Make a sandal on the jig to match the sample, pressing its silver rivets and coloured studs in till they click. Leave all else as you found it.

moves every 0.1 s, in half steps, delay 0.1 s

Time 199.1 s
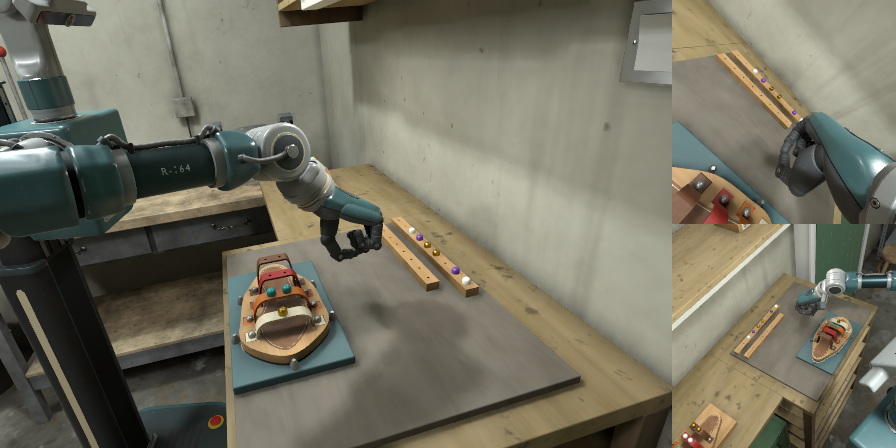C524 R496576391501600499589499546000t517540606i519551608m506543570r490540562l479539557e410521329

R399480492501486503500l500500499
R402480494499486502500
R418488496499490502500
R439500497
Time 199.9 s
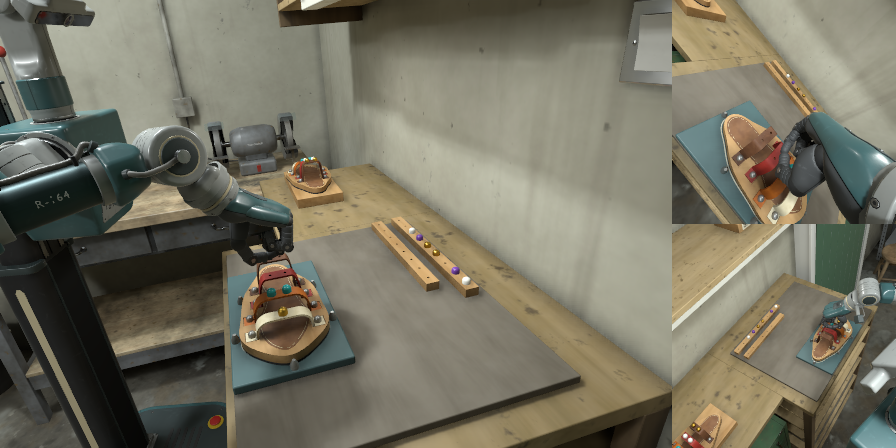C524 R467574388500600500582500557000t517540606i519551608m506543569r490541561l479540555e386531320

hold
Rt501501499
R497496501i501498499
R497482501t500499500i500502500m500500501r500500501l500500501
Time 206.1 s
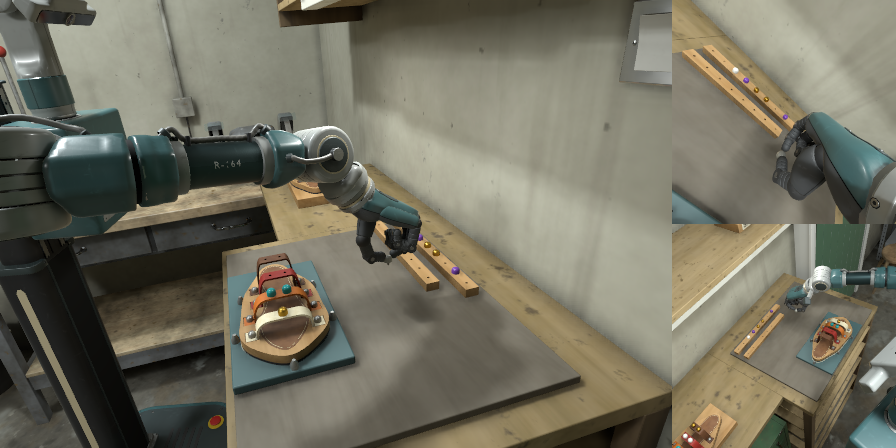C524 R510579392500600500591500541002t518533607i519557609m506544565r490542558l478541553e422519338

R396480493501486503500m500501499e424514451
R397480491499484502500m500501499e424520456
R399480492499484502500e422522462
R399478492501486503500
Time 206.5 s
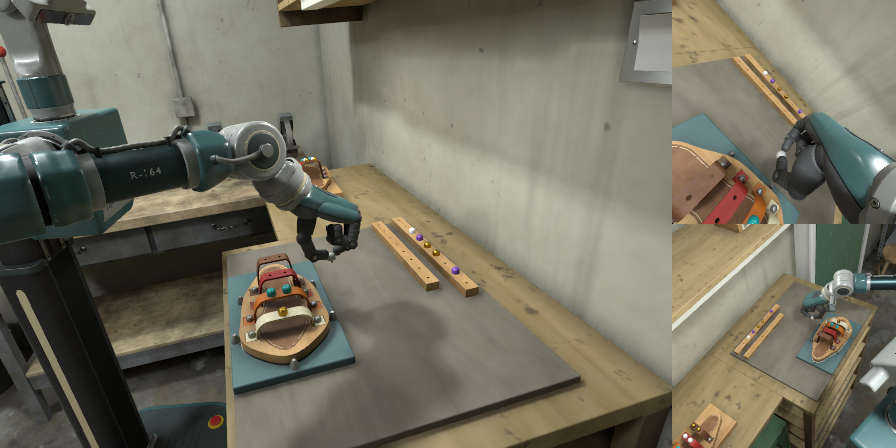C524 R488575390501600500586499550003t518533607i519556609m506545563r490543557l478542551e406521327

R402480494501488503500
R418490496499492502500
R439500497499494502500
R465514498
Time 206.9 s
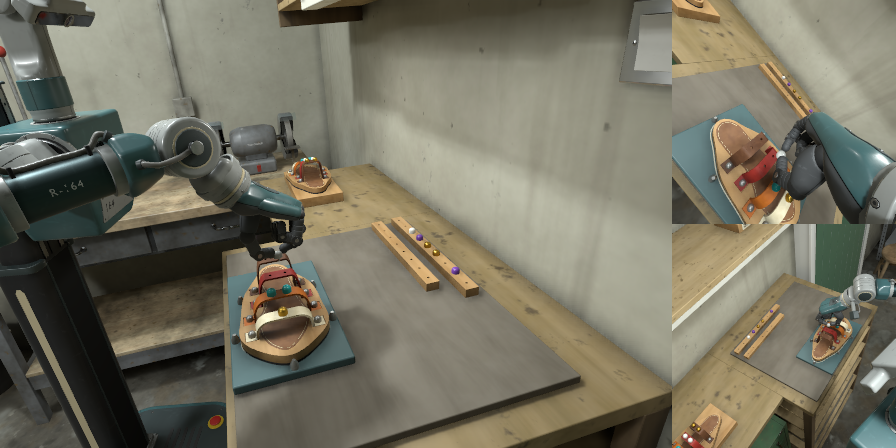C524 R469571388501600500582499557003t518533607i519556609m506545563r490543557l478542551e390528321

R487524501t500503498i501495497
R497518501t499502498i500496498m500499502r500500501l501499501
Rm500499503r500499502l501499502
Ri501496498m500499503
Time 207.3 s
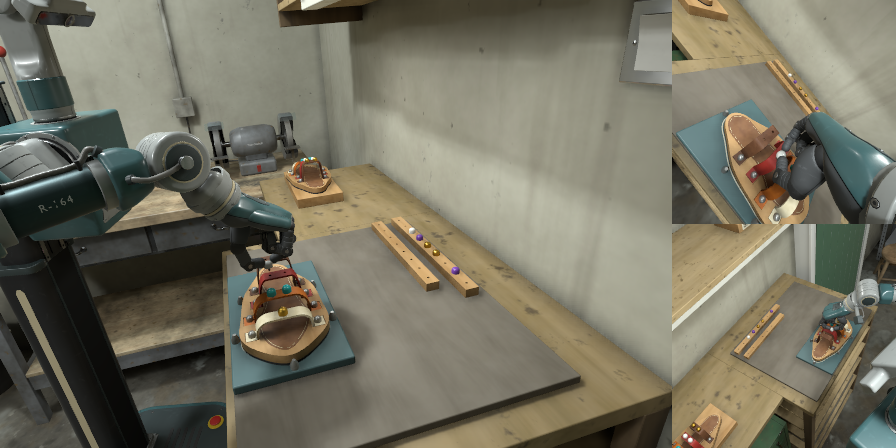C524 R467575388500600500582500557002t518533607i518557609m506545564r490542557l478541552e386531320

Rm500500502r500499502l500499502
hold
R499502502
R497506501
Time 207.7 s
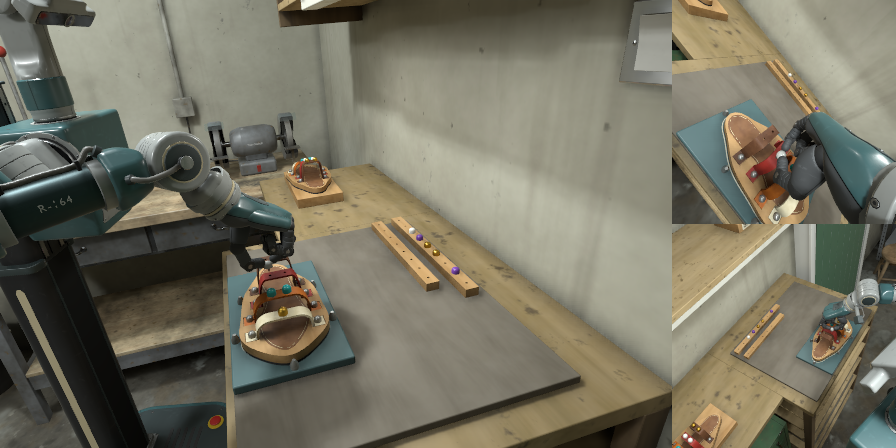C524 R467575388500600500582500557002t517533607i519557609m506544566r490541560l478540554e386531320

R497510501
R498510503
R498510503
R498508503
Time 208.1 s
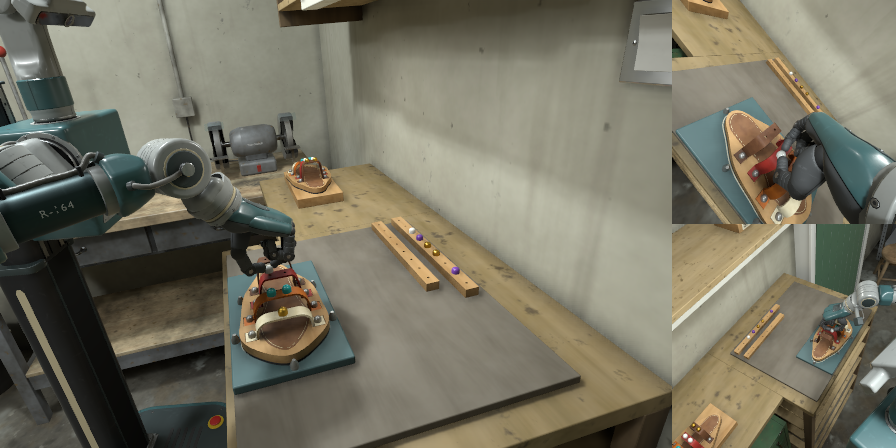C524 R467577388500600500582500557002t517533607i519557609m506544566r490541560l478540554e386532319

R499504502
hold
hold
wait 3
R499502502
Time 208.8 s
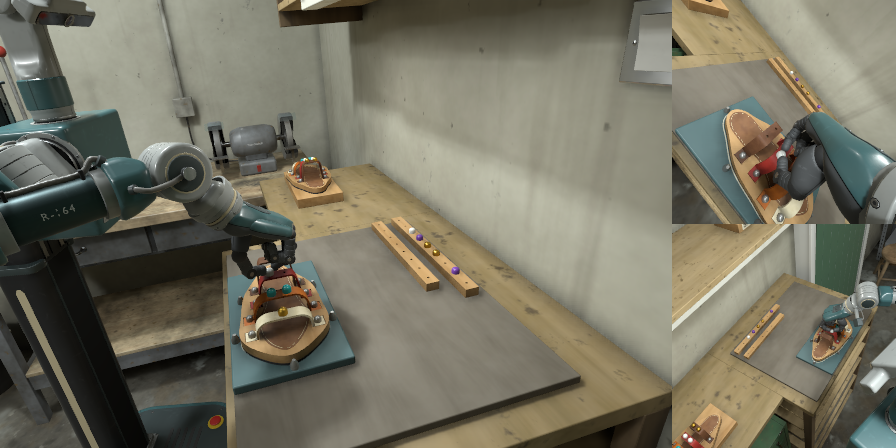C524 R467578388500600500582500557002t517533607i519557609m506544566r490541560l478540554e386532319

hold
Rt500502499i500495497m500500501
R498500503
Rt500503498i501494497m500500499r500501499l500501499
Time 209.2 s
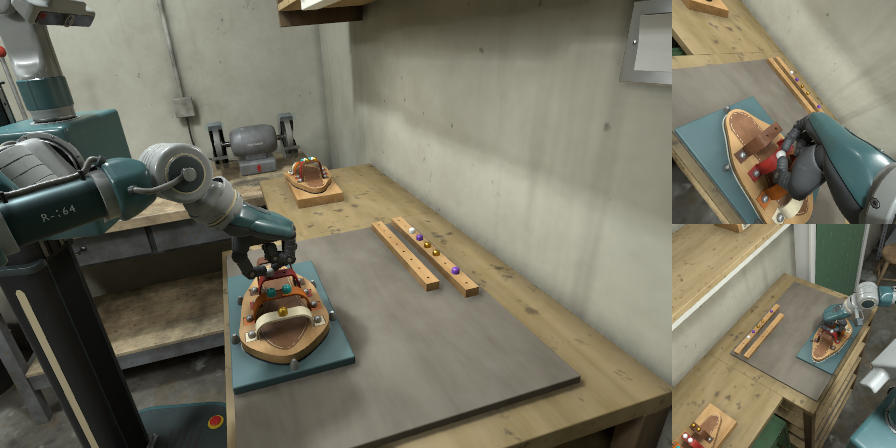C524 R467578388500600500582500557002t517533607i519557609m506544567r490541560l478540554e386532319

Rt500502499i500497498m500500499
R496502502t500500499i501500500r500499500l500499500
Rt500499500i500501500m500500501r500499501l500499501
Rt500498500i500502500
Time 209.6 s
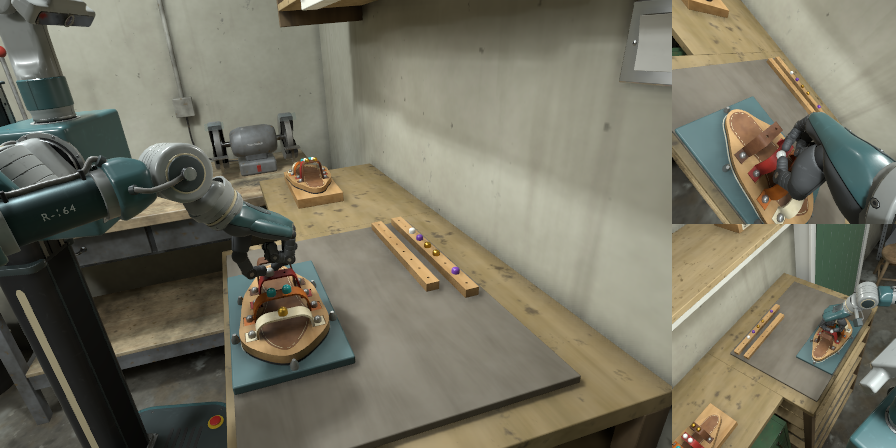C524 R467578388500600500582500557002t517533607i518557608m506544566r490542559l478541553e386532319

R498496503t500497500i499503500
R499490502t500497500i499503500
R499488502t500505500i500494500m500499507r500499506l501499505
Rt500505500i501494500
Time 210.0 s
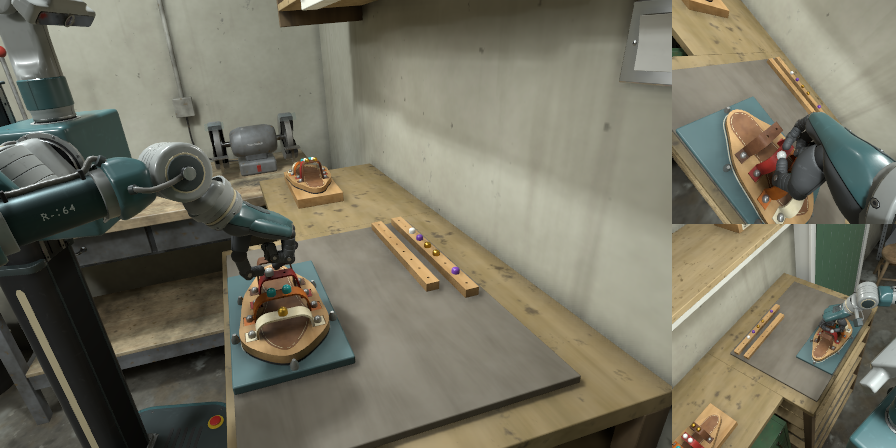C524 R466578388500600500582500557007t517530607i518560608m506544567r490541560l478540554e386532319

R499498502i501494499
Rt500503500i501496499
hold
Rt500503500
